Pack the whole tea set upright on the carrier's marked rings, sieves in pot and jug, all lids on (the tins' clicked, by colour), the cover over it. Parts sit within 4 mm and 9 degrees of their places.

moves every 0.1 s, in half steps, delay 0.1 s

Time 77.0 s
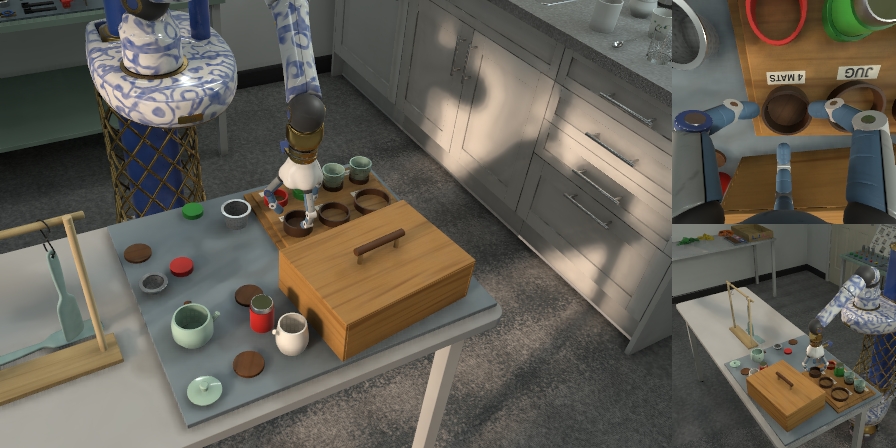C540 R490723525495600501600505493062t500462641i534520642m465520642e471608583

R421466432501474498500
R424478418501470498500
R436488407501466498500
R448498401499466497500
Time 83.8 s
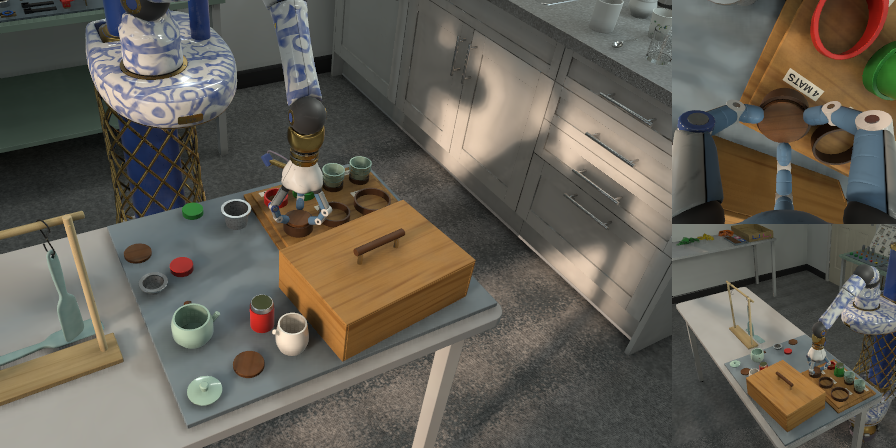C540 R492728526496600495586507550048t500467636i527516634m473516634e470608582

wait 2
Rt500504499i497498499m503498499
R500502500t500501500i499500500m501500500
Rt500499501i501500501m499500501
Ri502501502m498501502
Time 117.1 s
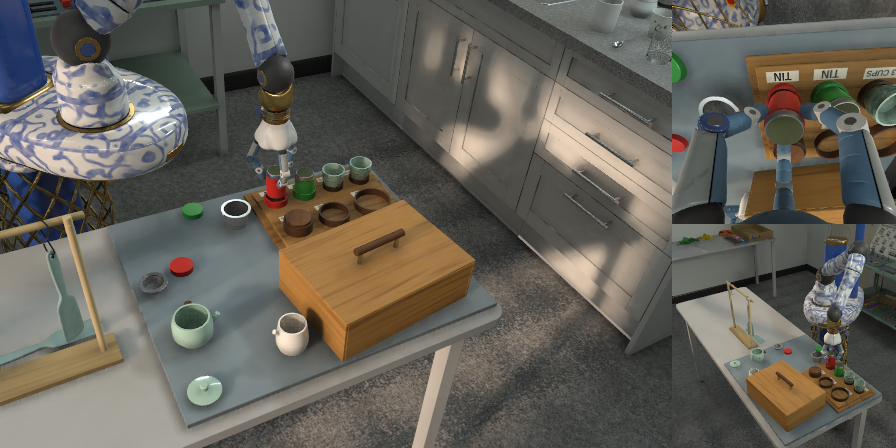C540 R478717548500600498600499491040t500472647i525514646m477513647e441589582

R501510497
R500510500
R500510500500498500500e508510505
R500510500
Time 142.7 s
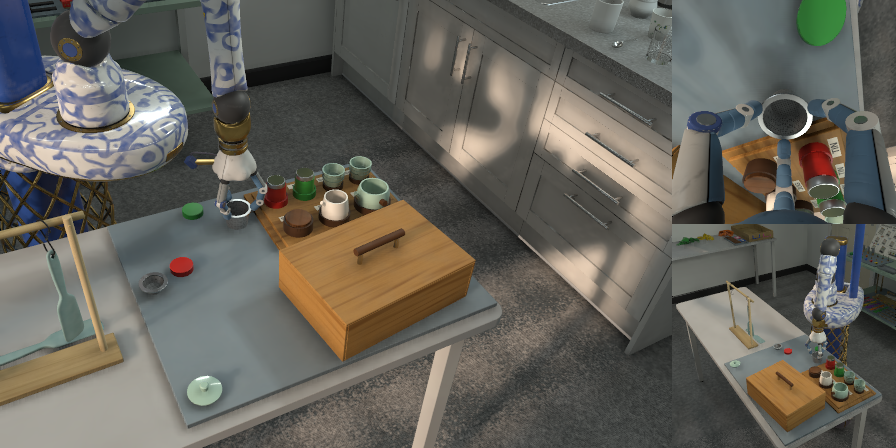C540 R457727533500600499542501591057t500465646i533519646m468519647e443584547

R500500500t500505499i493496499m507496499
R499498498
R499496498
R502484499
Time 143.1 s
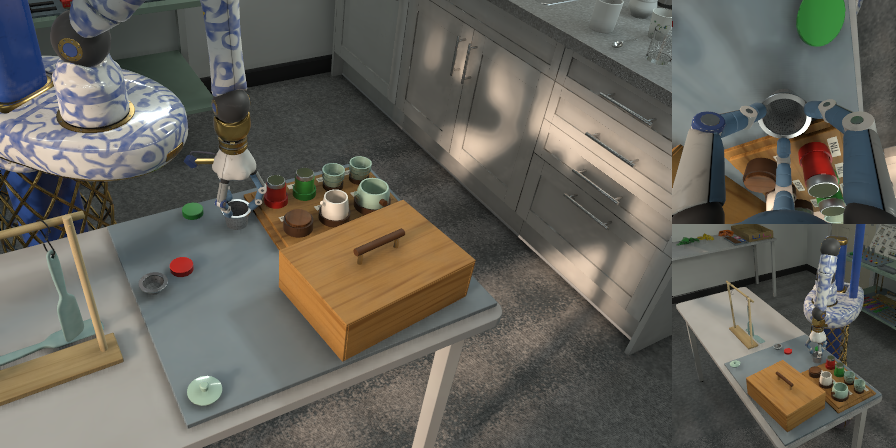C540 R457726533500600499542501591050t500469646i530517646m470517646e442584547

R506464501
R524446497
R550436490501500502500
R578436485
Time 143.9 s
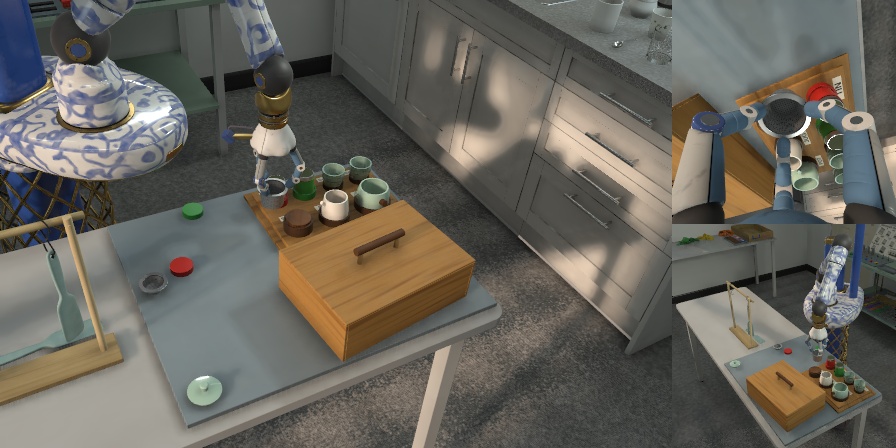C540 R481707530499600499542501591050t500469646i530517646m470517646e439580562

R613478512e537542515
R612482522e537546515
R608486530e539550514
R608490537
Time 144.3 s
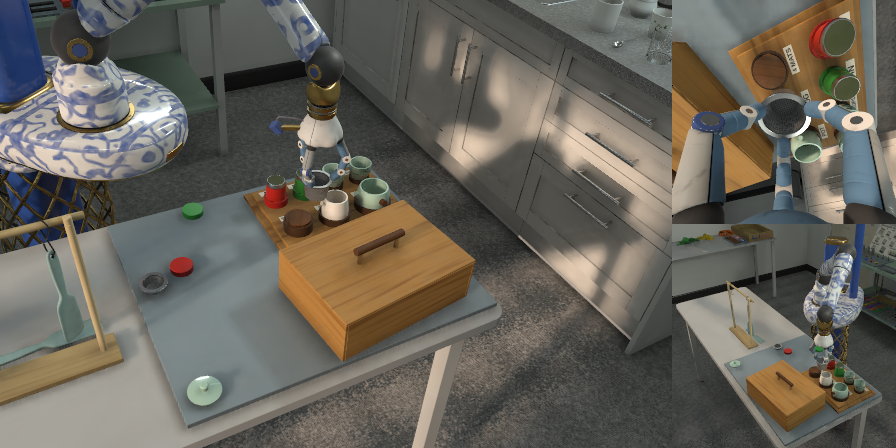C540 R504703534499600499542501591050t500469646i530517646m470517646e447589565

R607496544
R602504550
R593510555
R574518548
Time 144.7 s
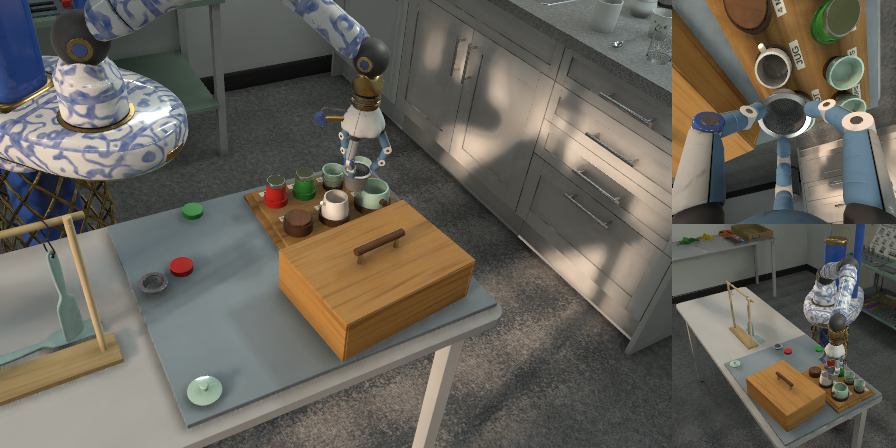C540 R526702543498600499542502591050t500469646i530517646m470517646e456603567

R548524532
R524520516
R509508506
R503502501501500497500
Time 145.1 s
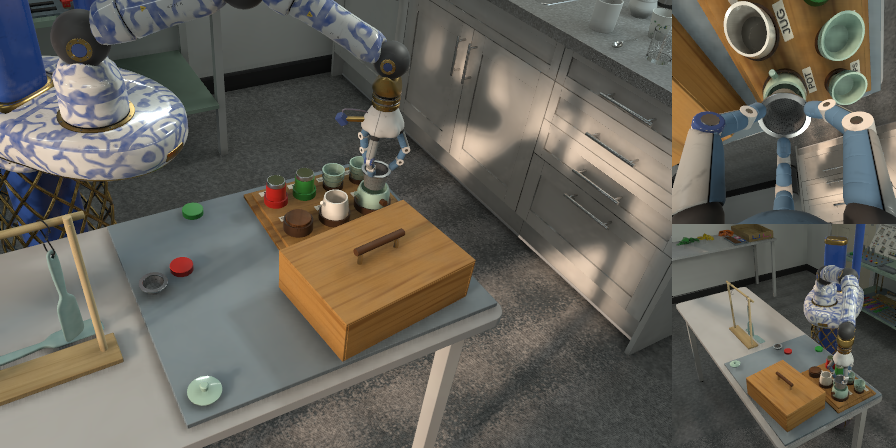C540 R535707550499600499542501591050t500469646i530517646m470517646e461615567

R500500500501500497500
hold
hold
hold
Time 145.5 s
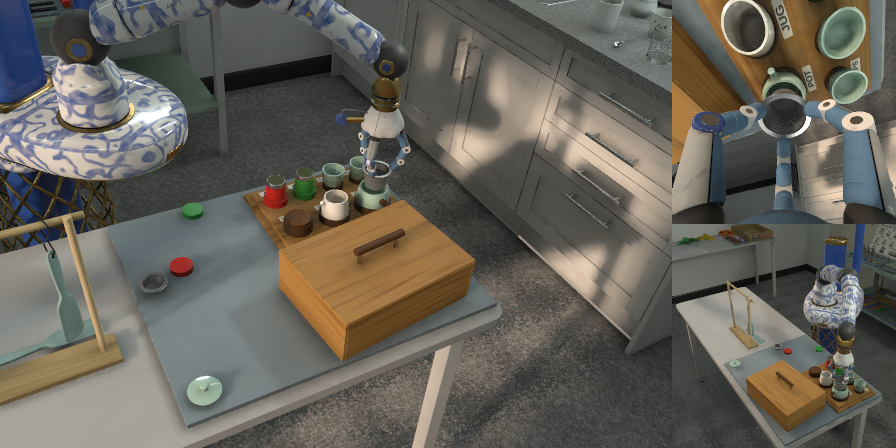C540 R535707550500600499542500591050t500469646i530517646m470517646e461614567

R497504499
R497512499
R498528501
R500542500
R499548498e508528505
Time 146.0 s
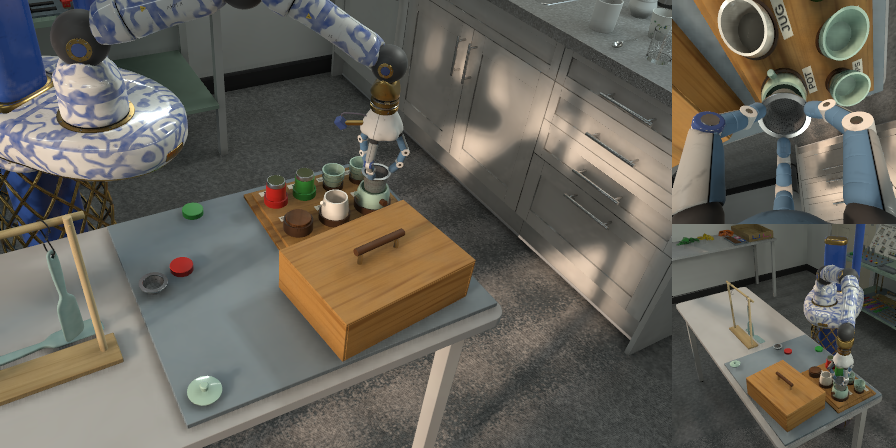C540 R535711550500600500542500591050t500469646i530517646m470517646e462617567

R499542498
R498526501
R500510500
hold
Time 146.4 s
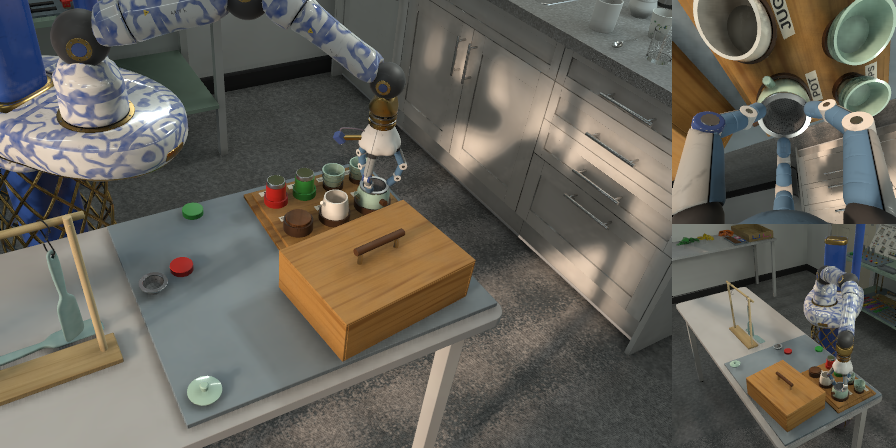C540 R535718550500600500542500591050t500469646i530517646m470517646e463621568

hold
R500502500t500503499i495497498m505498498
Rt500496501i501501500m499501500
Rt500488501i508505501m492505501
Rt500485501i511506501m489507501
Rt500486500i511506500m489506500
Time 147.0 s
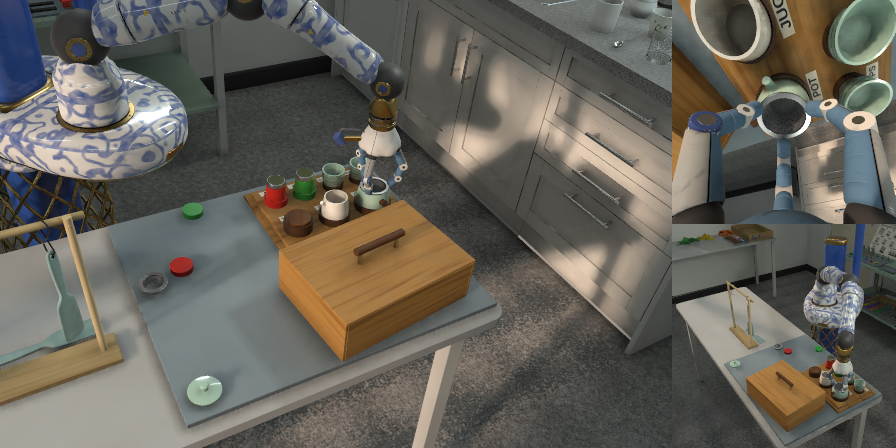C540 R535718550500600500542500591061t500461647i534519647m467519647e463621568

Rt500494500i505503500m495503500
R500498500
R499492498t500501500
R492478495
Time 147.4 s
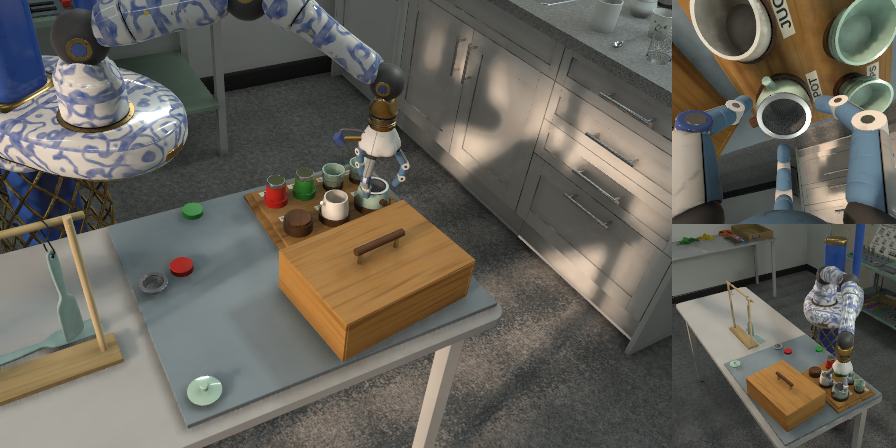C540 R535718550500600500542500591078t500453647i541523647m459523647e463620568

R481466488
R452472471
R422484454
R404494444
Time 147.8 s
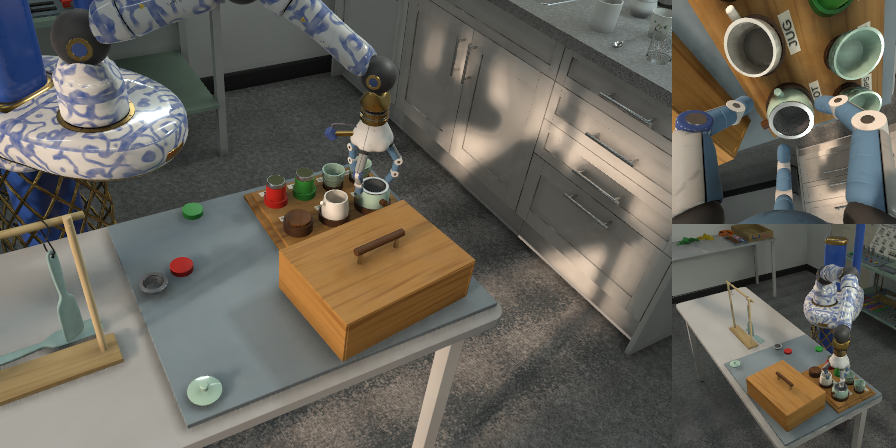C540 R525713544501600500542500591078t500453647i541523647m459523647e458608567

R400498442e468436487
R399504440e472446482
R401504439499500503500e474454474
R402506441e475458466
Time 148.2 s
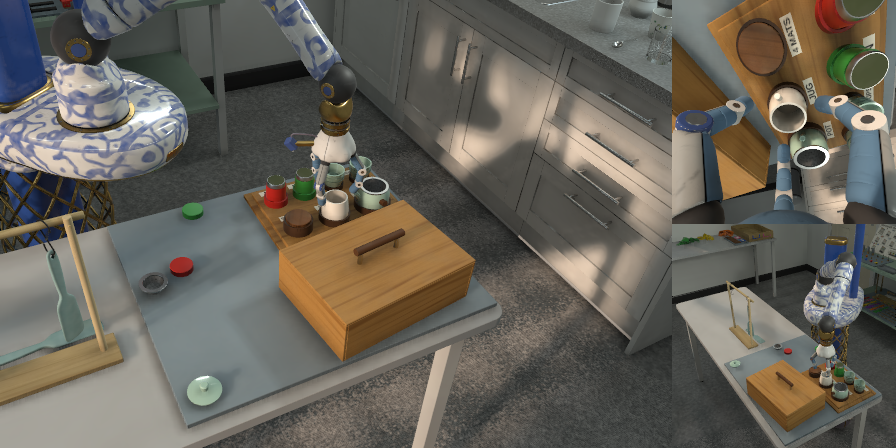C540 R507713533501600500542500591078t500453647i541523647m459523647e453598565

R402508441e477464463
R401508439e478468457
R401510439e478472453
R402512441e477476448
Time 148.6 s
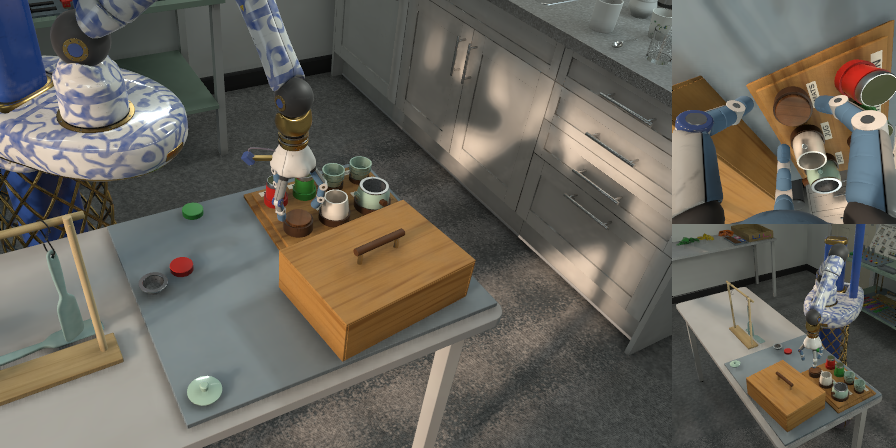C540 R483715518500600500542500591078t500453647i541523647m459523647e446588554

R404512440e477480444
R404512440e477484439
R404512440
R404514440
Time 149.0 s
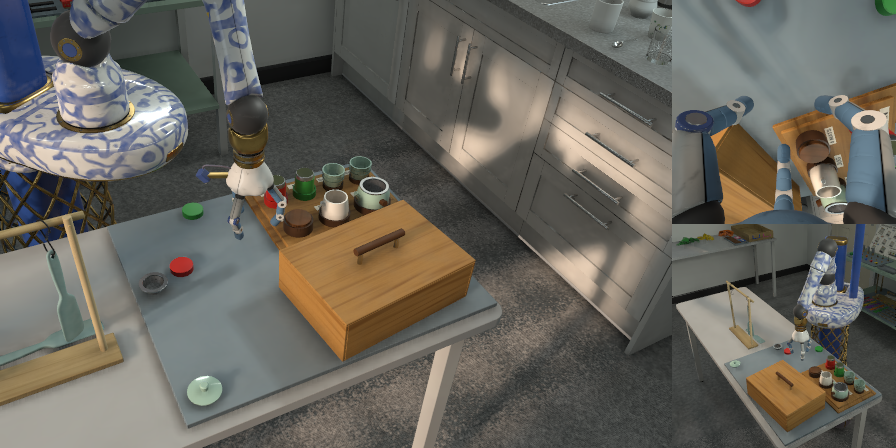C540 R465717507500600500542500591078t500453647i541523647m459523647e442584544

R403516438
R404516440
R402518441
R404520440499500503500
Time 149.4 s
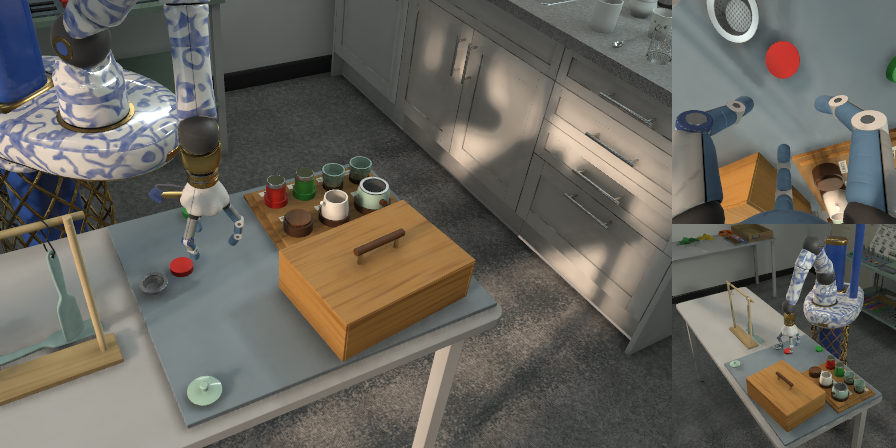C540 R442721493500600500542500591078t500453647i541523647m459523647e432582523

R404524440e445510414
R413528446e436514412
R426530452e439518425
R452524468e461518449
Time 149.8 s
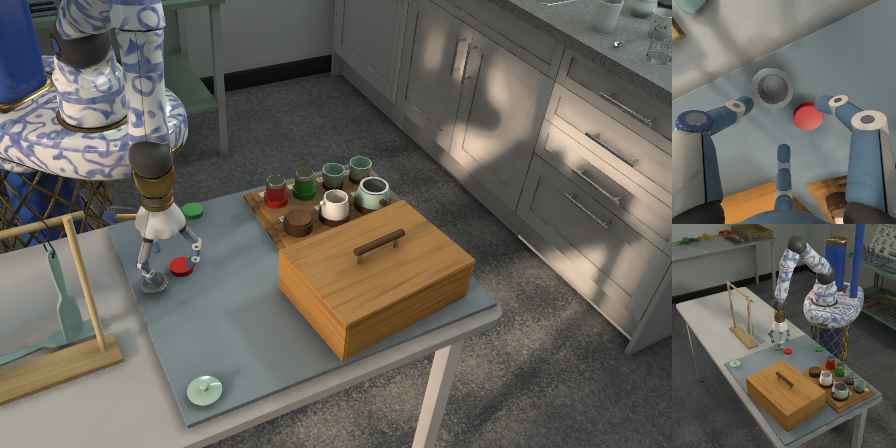C540 R425726483499600500542501591078t500453647i541523647m459523647e423584509

R477516486e481512474
R492510495e494508487
R499504498
hold
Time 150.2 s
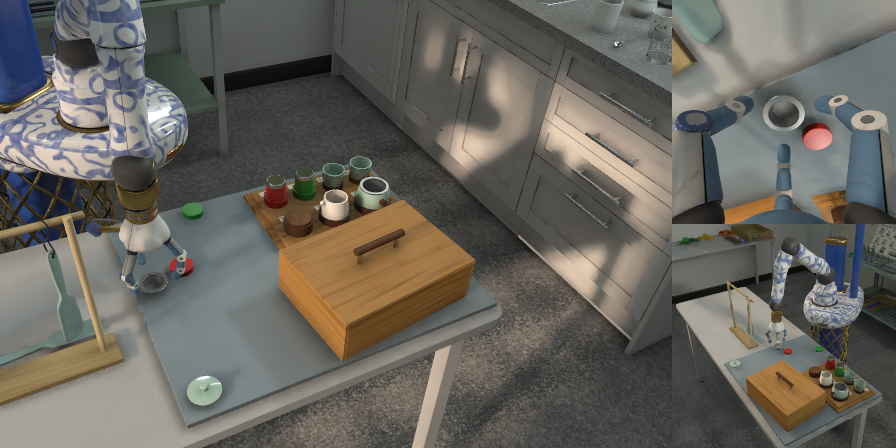C540 R421729480498600500542501591077t500453647i541523647m459523647e417587501

hold
hold
R503506501t500501500i499500500m501500500
R506514499499500498500t500505499i494497499m506497499
R504518500t500502500i498499500m502499500
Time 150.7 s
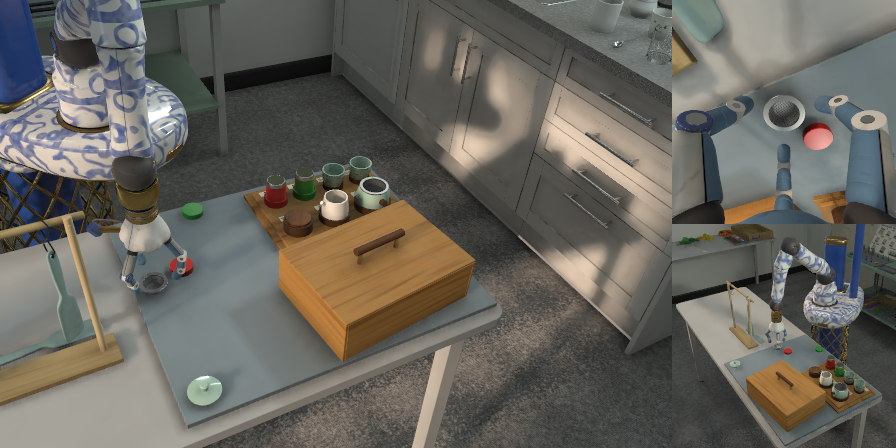C540 R421730480498600500542501591077t500453647i541524647m460523647e417588501

R500514500t500502500i497498500m503498500
R500508500i500499500m500500501
Ri499500500m500499500
Rm499500500
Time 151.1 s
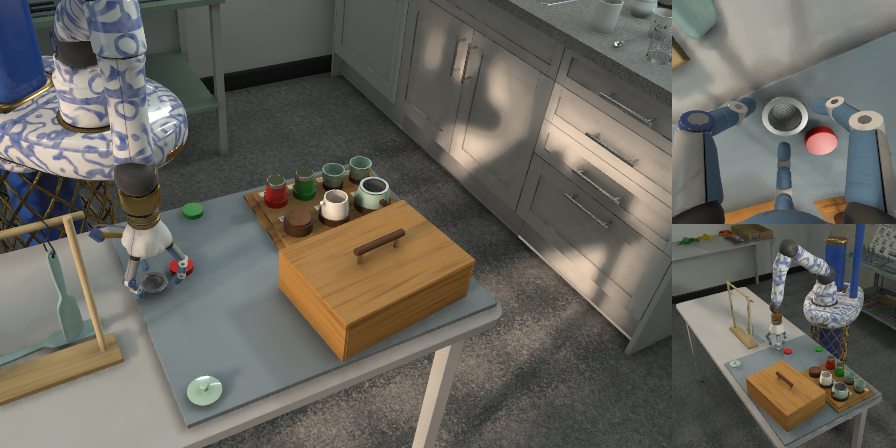C540 R421733480499600499542501591070t500456646i537522647m463521647e417590499

hold
Rt500503500i498498500m503499500
Rt500505500i496497500m505498500
Ri496497500
Rt500505500i496498500m505497500
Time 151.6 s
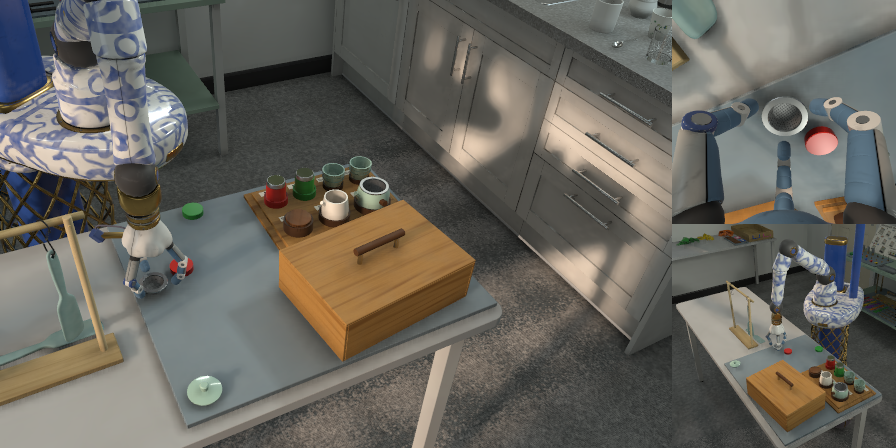C540 R421733480499600499542501591064t500460646i535520647m465520647e417590499

Rt500505500i496498500m505497500
Rt500505500i496498500m505497500
Rt500505500i496497500m505497500
Rt500505500i496497500m505497500
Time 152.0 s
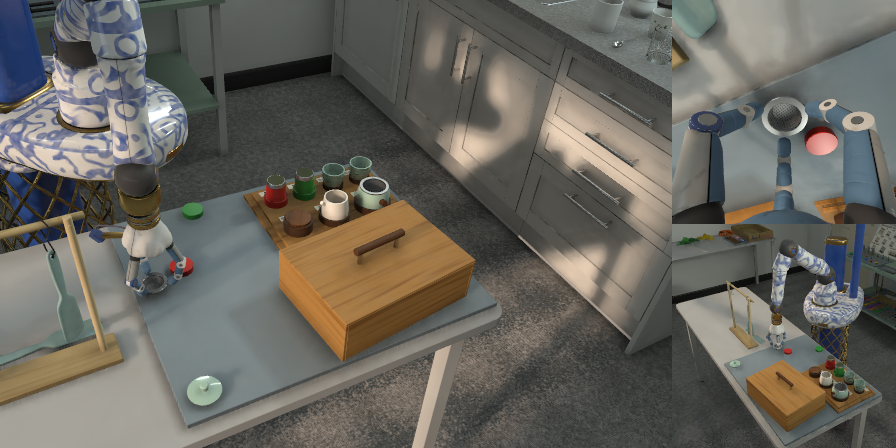C540 R421733480499600499542501591052t500466646i530518647m471517647e417590499

Rt500500501i499499500m505497500
Rt500502499i497498499m503498498
R500500500t500505498i492496498m507496497
Rt500506498
Rt500505499i493496498m506496498
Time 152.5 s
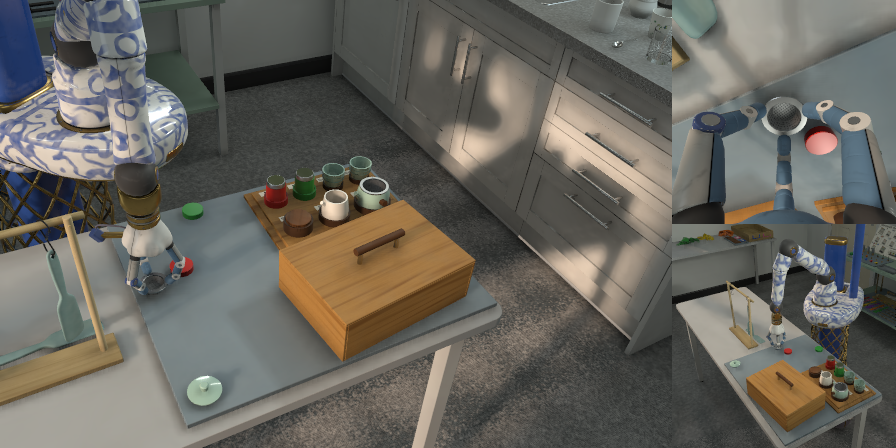C540 R422733480499600499542501591042t500470646i526515646m476514645e417590499

R500500500t500504499i494497498m507496498
R500498500
R500496500
R500490500
R507476503
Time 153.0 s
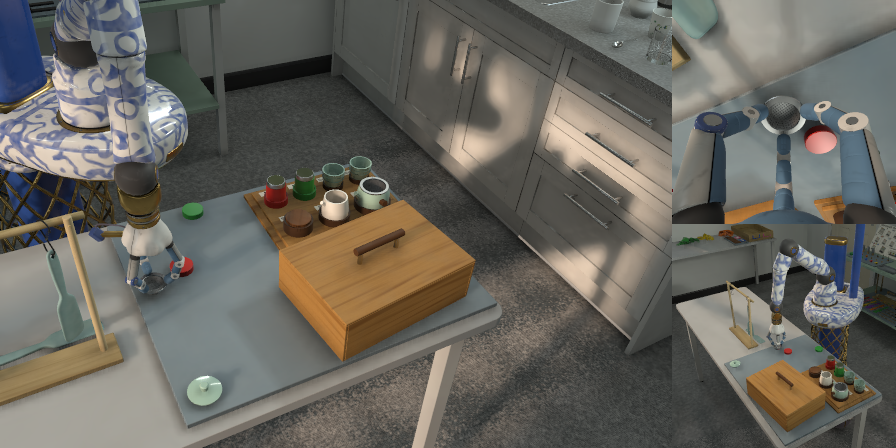C540 R422732480499600499542501591041t500471646i526515646m476513646e417590499

R516462511
R541454529
R570454544
R589460556
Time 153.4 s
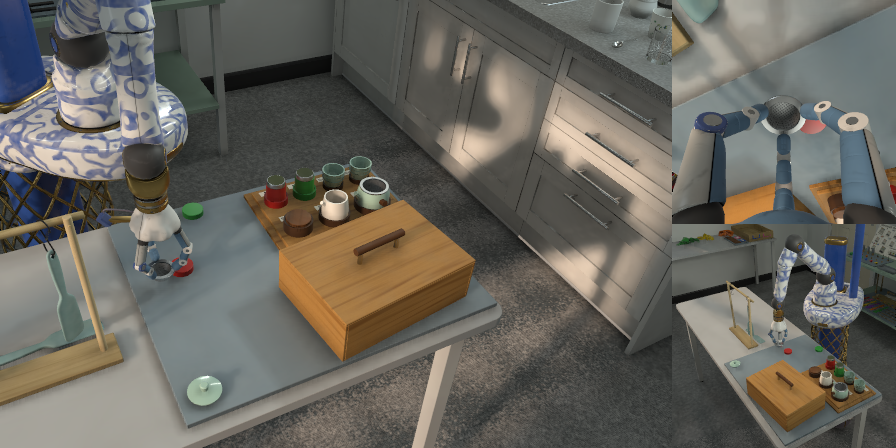C540 R428724484499600499542501591041t500471646i526515646m476513646e419584506

R593468560
R594472562502500499500
R593478560e545496576
R596480560
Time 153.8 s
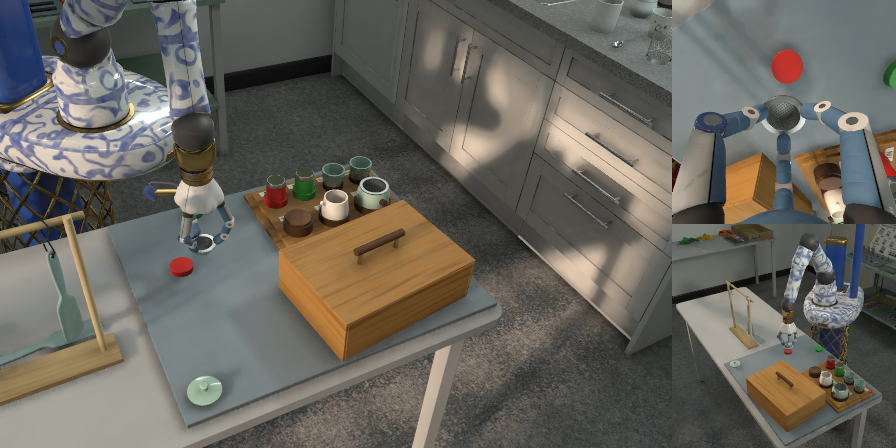C540 R448717496499600499542501591041t500471646i526515646m476513646e429580523

R596482560
R596482560
R596484560
R596486560
